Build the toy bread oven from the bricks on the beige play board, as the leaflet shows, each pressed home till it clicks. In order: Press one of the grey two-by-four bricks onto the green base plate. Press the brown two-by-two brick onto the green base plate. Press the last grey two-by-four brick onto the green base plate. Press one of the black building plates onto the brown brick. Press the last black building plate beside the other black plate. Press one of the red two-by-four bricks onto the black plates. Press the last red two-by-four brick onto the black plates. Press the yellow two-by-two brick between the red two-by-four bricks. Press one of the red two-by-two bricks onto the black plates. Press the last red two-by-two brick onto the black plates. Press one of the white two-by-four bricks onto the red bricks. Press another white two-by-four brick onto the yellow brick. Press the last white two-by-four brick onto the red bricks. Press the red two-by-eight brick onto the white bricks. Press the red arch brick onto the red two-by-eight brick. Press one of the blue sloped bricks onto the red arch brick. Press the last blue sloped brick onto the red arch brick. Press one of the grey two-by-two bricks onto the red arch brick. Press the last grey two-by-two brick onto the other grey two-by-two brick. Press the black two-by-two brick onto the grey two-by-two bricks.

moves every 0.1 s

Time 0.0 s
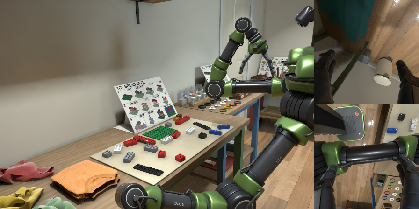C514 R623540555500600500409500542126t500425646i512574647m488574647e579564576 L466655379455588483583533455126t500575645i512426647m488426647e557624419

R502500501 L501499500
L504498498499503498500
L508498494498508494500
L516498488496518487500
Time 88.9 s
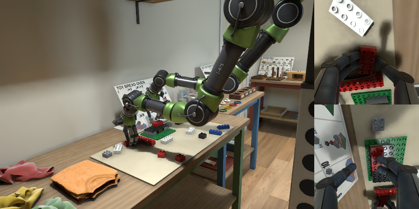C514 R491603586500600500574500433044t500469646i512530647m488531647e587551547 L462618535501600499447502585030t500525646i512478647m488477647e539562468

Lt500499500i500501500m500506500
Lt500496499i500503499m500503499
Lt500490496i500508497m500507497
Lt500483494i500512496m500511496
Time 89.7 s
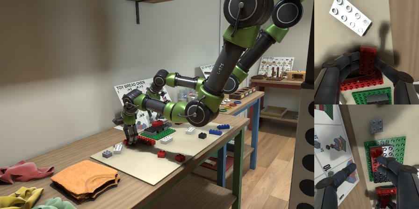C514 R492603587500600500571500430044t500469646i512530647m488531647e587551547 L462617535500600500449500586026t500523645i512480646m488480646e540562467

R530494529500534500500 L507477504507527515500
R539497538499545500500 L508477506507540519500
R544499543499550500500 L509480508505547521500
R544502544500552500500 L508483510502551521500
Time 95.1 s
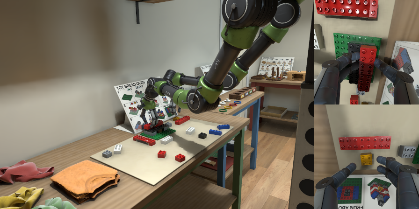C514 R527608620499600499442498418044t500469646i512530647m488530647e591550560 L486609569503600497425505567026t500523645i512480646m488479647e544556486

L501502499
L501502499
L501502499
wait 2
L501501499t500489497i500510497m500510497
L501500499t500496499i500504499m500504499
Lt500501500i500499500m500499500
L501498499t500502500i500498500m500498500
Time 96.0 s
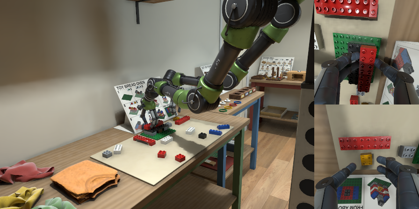C514 R527608620499600499442498418044t500469646i512530647m488530647e591550560 L486610569503600497425504567028t500524645i512479646m488479647e544556486

L501492499t500503500i500497500m500497500
L500485499t500504500i500496500m500496500
L497481502501500501500t500508500i500492500m500492500
L493482505t500505500
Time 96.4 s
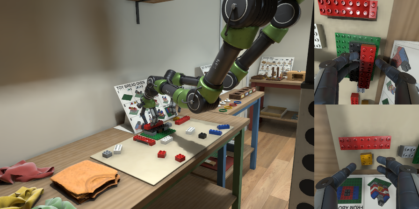C514 R527608620499600499442498418044t500469646i512530647m488530647e591550560 L486606569503600497425504567037t500529645i512474647m488474647e544556486

L487489510502501502500
L483496514503501503500
L487504511
L493509506
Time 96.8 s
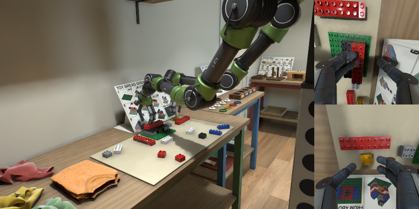C514 R527608620499600499442498418044t500469646i512530647m488530647e591550560 L482604573501600499426501567045t500532645i512470647m488469647e541554489

L498514501
L500516500
L501519498
L502522498
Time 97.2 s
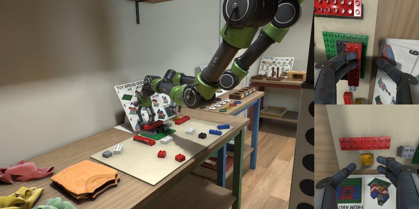C514 R528608619499600499442498418044t500469646i512530647m488530647e591550560 L480607575500600500426500567044t500532645i512471645m488471646e540553490

L501521498
Li500498502m500498502
hold
Li500499503m500498503
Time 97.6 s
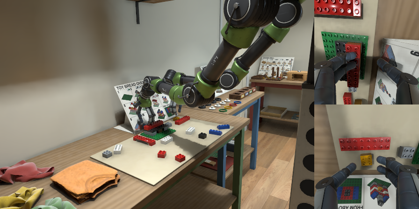C514 R528608619499600499442498418044t500469646i512530647m488530647e591550560 L480607575501600500426501567045t500532645i512470645m488470645e539552491

Li500499503
hold
R500506500 L503512497i500499503
R500518499 L503501497i500499504
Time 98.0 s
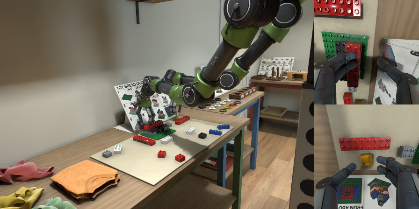C514 R528608619499600499442498418044t500469646i512530647m488530647e591550560 L480607575502600499426502567045t500532645i512470645m488470645e539552491

R500526499 L503492497m500498504
R500527498 L502487497
R501520498 L502485497
Li500500499m500500499
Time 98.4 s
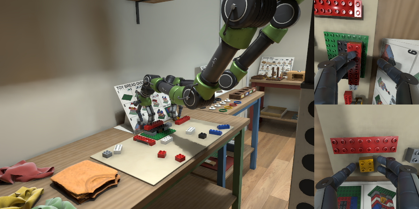C514 R527617620499600499442498418044t500469646i512530647m488530647e591550560 L480605575501600500426501567046t500532645i512468649m488468649e540553490

Li500501498m500501498
Li500501498m500501498
hold
hold
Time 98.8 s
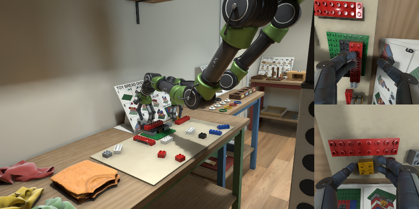C514 R528618619499600499442498418044t500469646i512530647m488530647e591550560 L481603574500600500426500567045t500532645i512470647m488469647e541553489

Lm500500499
hold
Rt500505500i500494500m500494500
hold
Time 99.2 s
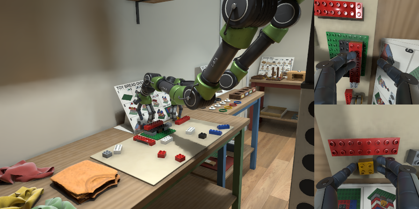C514 R528618619499600499442498418039t500471646i512527647m488527647e591550560 L480603574500600500426500567045t500532645i512470647m488469646e541553489

Rt500505500i500494500m500494500
Rt500505500i500494500m500494500
Rt500505500i500494500m500494500
Rt500505500i500494500m500494500
Rt500503499i500497499m500497499
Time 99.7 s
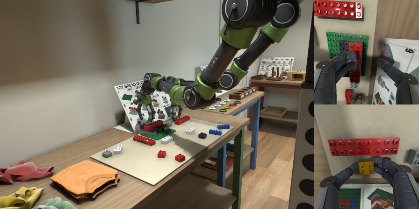C514 R528618619499600499442498418029t500476646i512522647m488522647e591550560 L480603574500600500426500567045t500532645i512470647m488469646e541553489

Rt500509496i500493497m500493497
Rt500515494i500489495m500489495
Rt500517494i500487496m500488496
R501496499 L503498494
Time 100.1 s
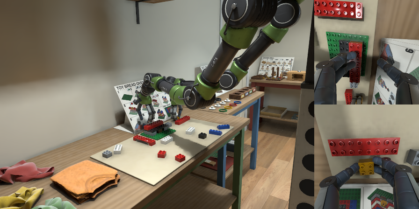C514 R528618619499600499442498418026t500477645i512521646m488521646e591550560 L480603574500600500426500567045t500532645i512470647m488469646e541553489

R501489499t500515495m500488496 L506495484500498500500
R497476491i500487496 L511494467500495500500
R490460478499502501500m500487496 L516495448500491500500
R481454460499503502500 L521497432500489499500
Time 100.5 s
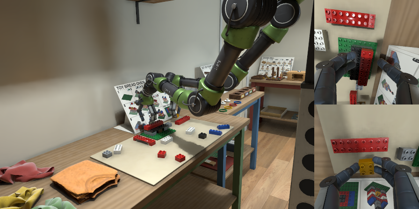C514 R525610616498600498442498419026t500478645i512521647m488521646e591551559 L484602563500600501422500562045t500532645i512470647m488469646e544558482

R473458443500504503500 L523499423499487499500
R468469432500505504500 L524501420499487499500
R465479427500505506500 L525502420499486499500
R464487425499505506500 L525504420499487499500
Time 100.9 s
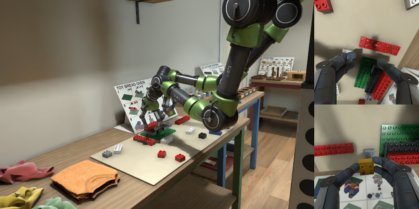C514 R514600594493600500437495422026t500478645i512521647m488521646e588551551 L490602536501600501413500550045t500532645i512470647m488469646e555567464

R464494424499505506500 L525505420499486499500
R466504430498505502500 L525507421499487499500
R471517440497504497500 L525510421499487499500
R478523457496503494500 L522512431499488499500
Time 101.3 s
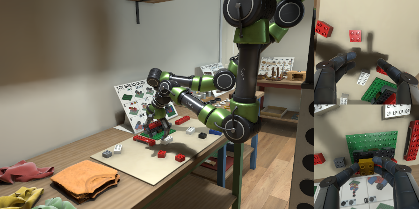C514 R501602573492600498433493426026t500478645i512521647m488521646e580547543 L497604510502600501407501536045t500532645i512470647m488469646e569571445

R488524475497502494500 L517514447498491500500
R496518490 L512512466498494500500
hold
L504503493
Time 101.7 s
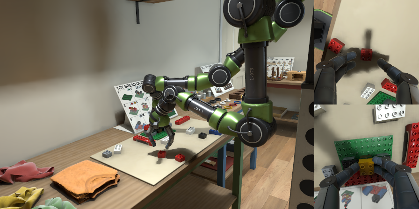C514 R499608568496600496432495427026t500478645i512521647m488521646e574541541 L500608499502600500405502530045t500532645i512470647m488469646e578570437

hold
hold
hold
R500501500500499499500 Li500501499
R499502500500498498500 Lt500496500i500504499m500503500
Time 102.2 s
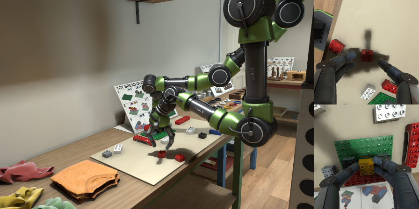C514 R499608568496600496432494427026t500478645i512521647m488521646e574541542 L500608498502600499405502530045t500532645i512470647m488469646e579570436

R498501501500498498500 Lt500500501i500501500m500500501
R499501501 Lt500497500i500503500m500502500
Lt500501500i500499500m500500501
R501501500 Li500499500m500501500
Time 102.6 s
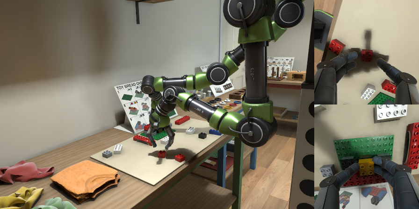C514 R498609569498600496434496425026t500478645i512521647m488521646e572539542 L500608498502600499405502530041t500529645i512472646m488471647e579570436

R501501500
R501502500
R501502500
R501502500
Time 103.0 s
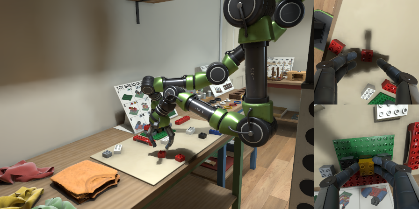C514 R498609569498600496433496425026t500478645i512521647m488521646e571538542 L500608498502600499405502530043t500531645i512471646m488471647e579570436

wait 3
Rt500507498i500493498m500494498
R502500500t500499500i500499500m500499500
Rt500499500i500502500m500502500
R502498500t500498500i500503500m500503500
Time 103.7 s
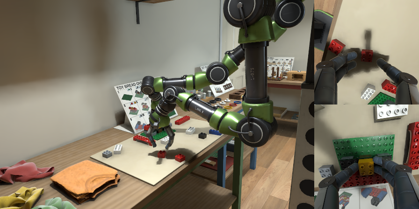C514 R498610569498600496434496425029t500476645i512522647m488522647e571538542 L500608498502600499405502530043t500531645i512471646m488471647e579570436

R502492500t500497500i500504500m500504500
R502485500t500493500i500508500m500508500
R503481503501500500500
R506483508502500499500
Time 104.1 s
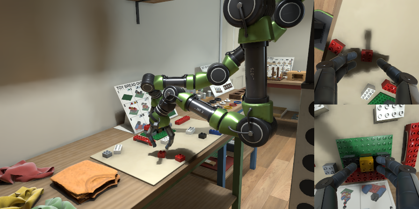C514 R498606569498600496434496425041t500470645i512529647m488528647e572540542 L500608498502600499405502530043t500531645i512471646m488471647e579570436

R509489515503501499500
R512497519503501498500
R510504516503501499500t500500501
R507509510
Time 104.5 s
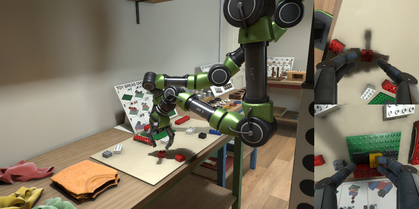C514 R502605574500600500433500426045t500468645i512531647m488531647e574541543 L500608498502600499405502530043t500531645i512471646m488471647e579570436

R503513504
R502515500 L501499500
R501515499
R502517500
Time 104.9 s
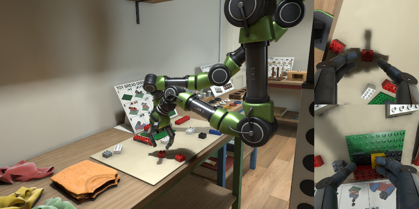C514 R502607575499600500433499426042t500469646i512527645m488527645e574541544 L500608498502600499405502530043t500531645i512471646m488471647e579570436

hold
Ri500506502m500505502
Ri500507503m500507503
Ri500508503m500508503
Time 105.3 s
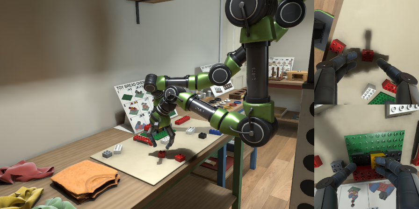C514 R502607575498600499433497426040t500469646i512526645m488526645e574541544 L500608498502600499405502530043t500531645i512471646m488471647e578570437

Ri500509503m500509503
Ri500510504m500510504
R502509500i500510504m500510504 L500506501
R502499499i500511504m500511504 L500518502
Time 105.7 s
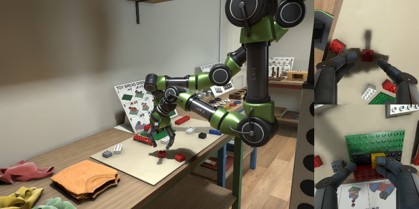C514 R502607575498600499433497426042t500469646i512528646m488528646e574541544 L501609498502600499405502530043t500531645i512471646m488471647e578570437

R502492499i500511504 L500526502
R501486498i500510503m500510503 L499527501
R500485497i500509502 L500520500
Ri500505500m500505500 L502511499
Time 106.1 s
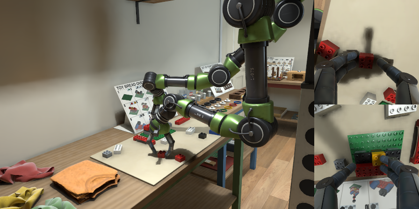C514 R502604575500600500433500426052t500469646i512538649m488537649e575542543 L500617499502600499405502530043t500531645i512471646m488471647e579570436

Ri500497498m500497498
Ri500493498m500494498
Ri500493498m500493498 L501500500
L500500500500501500500
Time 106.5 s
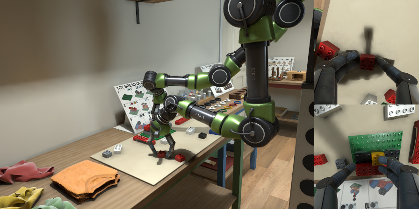C514 R502603575500600500433500426046t500469646i512532647m488532647e575542543 L500618498502600499405502530043t500531645i512471646m488471647e580570435

hold
hold
R502499500
Lt500496500i500504500m500505500
Lt500495500m500506500
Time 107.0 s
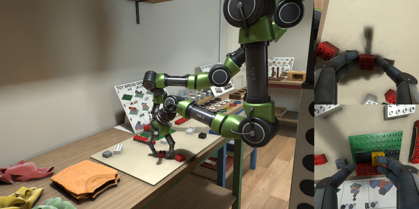C514 R502603575500600500433500426045t500469646i512531647m488531647e575542543 L500618498502600499405502531041t500530645i512472646m488472647e580570435

Lt500495500i500504500
Lt500495500i500504500m500506500
Lt500495500i500504500m500506500
Lt500495500i500504500m500506500
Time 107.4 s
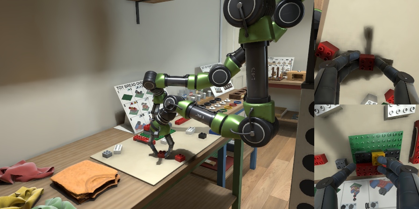C514 R502603575500600500433500426045t500469646i512531647m488531647e575542543 L500618498502600499405502531030t500524645i512477646m488478647e580570435

Lt500501500i500504500m500501499
Lt500497499i500501500m500504499
Lt500491497i500505498m500509497
Lt500484494i500509497m500513496
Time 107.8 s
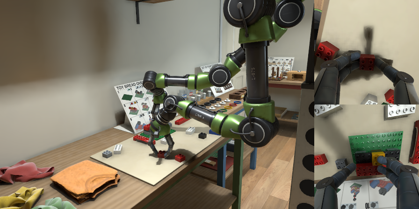C514 R502603575500600500433500426045t500469646i512531647m488531647e575542543 L500618498502600499405502531029t500524646i512478647m488479647e580570435

R502499501500500501500 L501498501t500483493i500511496m500514495
R509496504501499506500 L501490503500498500500t500484494
R520492508502498511500 L500481508501495500500t500485495
R540490517503497510500 L496472526501486500500i500512496
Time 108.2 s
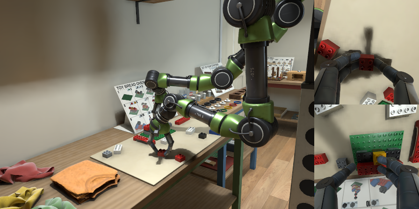C514 R503602576497600501433498426045t500469646i512531647m488531647e580547543 L500617499502600499404502530026t500522644i512478646m488479647e579570436

R558489526503495507500 L492467546500475500500
R570492532503494503500 L488469563500466499500
R575494536503493500500 L486474572500461499500
R576496536502493497500 L486480576500459499500
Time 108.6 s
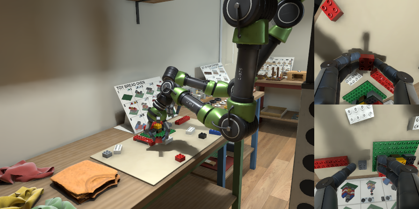C514 R521599583488599504438496422045t500469646i512531647m488531647e600560542 L498607514503600501400503502026t500522644i512478646m488479647e565570451

R577497536501493495500 L486484577500458499500
R576498536499493494500 L486488577501457499500
R576499536498493493500 L486492576501458499500
R575501535498493493500 L487500569500462499500
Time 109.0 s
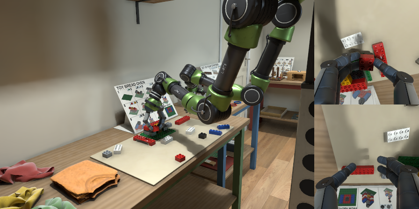C514 R550598596494600502445498417045t500469646i512531647m488531647e617567541 L493603543504600503414505450026t500522644i512478646m488479647e550562477

R573503534498493494500 L488508559500468499500
R560505527498494495500 L492514538500478499500
R545506520 L496515518
R526504510500498498500 L500511505
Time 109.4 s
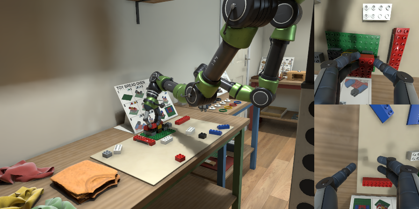C514 R571600605499600499451499413045t500469646i512531647m488531647e628569539 L491606559504600503432505427026t500522644i512478646m488479647e543551494

R513502504
hold
hold
L500500499
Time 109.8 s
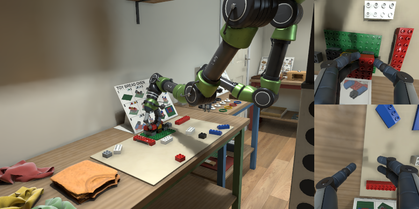C514 R575601606500600499452499413045t500469646i512531647m488531647e630569538 L491608559504600504433506426026t500522644i512478646m488479647e543551494

hold
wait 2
R499499498 L500499498
hold
hold
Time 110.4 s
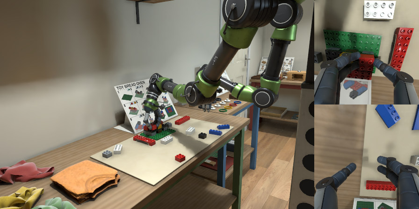C514 R574601606500600499452499413045t500469646i512531647m488531647e630569538 L491608559504600504433506426026t500522644i512478646m488479647e543551494

hold
L500499499
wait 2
Rt500492500i500508500m500508500 L499501500500502501500
Rt500485500i500515500m500515500 L497502501499504501500
L497502501
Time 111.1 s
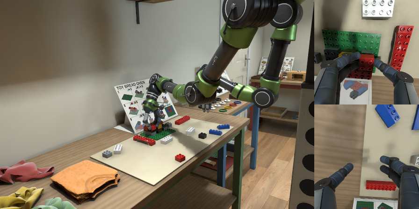C514 R574601606500600499452499413058t500462646i512537647m488537647e630569538 L490608559504600504431505428026t500522644i512478646m488479647e542551494

L498501500
Ri500503500 L499501499
L500501499
L501501499
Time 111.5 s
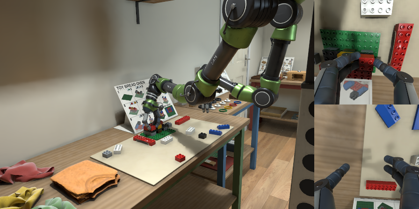C514 R574601606500600499452499413074t500454646i512545647m488545647e630569538 L489609559503600503430504429026t500522644i512478646m488479647e542551495

L501502499
L501503499
Lt500486496m500515495
L500502499
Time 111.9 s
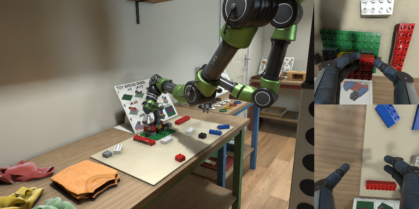C514 R574601606500600499452499413074t500454646i512545647m488545647e630569538 L490610559503600503430505429026t500522645i512479646m488479647e542551495

hold
hold
hold
L500501499t500492498i500506498m500507498
Lt500499500i500500501m500500501
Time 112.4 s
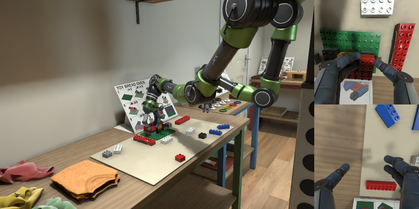C514 R574601606500600499452499413074t500454646i512545647m488545647e630569538 L490610560503600503430505429026t500522645i512479646m488480647e542550495

L500500499t500501500i500498500m500498500
L500499499t500503500i500497500m500497500
L501492499t500503500i500497500m500496500
L500485498
